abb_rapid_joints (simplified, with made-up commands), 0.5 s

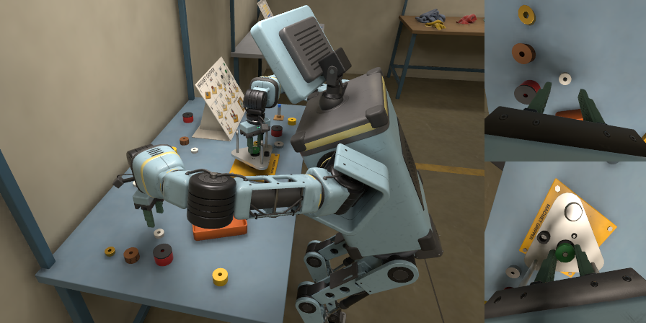R joints 120 40 -83 126 94 -95 -57, 397 -142 88, 0 0 -100, 61 79 0, 34. L joints 140 44 -117 84 -74 79 -139, 582 313 81, 0 0 -100, 10 -100 0, 52. Torso joints 370. Base. Camera 94 932 774, 26 -79 -56, -95 -31 -1
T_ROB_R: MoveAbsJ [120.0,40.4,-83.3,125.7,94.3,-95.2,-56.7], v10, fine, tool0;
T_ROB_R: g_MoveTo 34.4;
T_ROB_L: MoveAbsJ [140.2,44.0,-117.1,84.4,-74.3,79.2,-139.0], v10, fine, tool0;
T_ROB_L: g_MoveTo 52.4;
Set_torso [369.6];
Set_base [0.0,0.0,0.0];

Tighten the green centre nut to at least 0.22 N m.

T_ROB_R: MoveAbsJ [121.5,40.2,-85.0,125.5,94.8,-94.4,5.1], v20, fine, tool0;
T_ROB_R: g_MoveTo 23.4;
T_ROB_L: MoveAbsJ [140.1,44.0,-117.1,84.3,-74.3,79.2,-139.0], v10, fine, tool0;
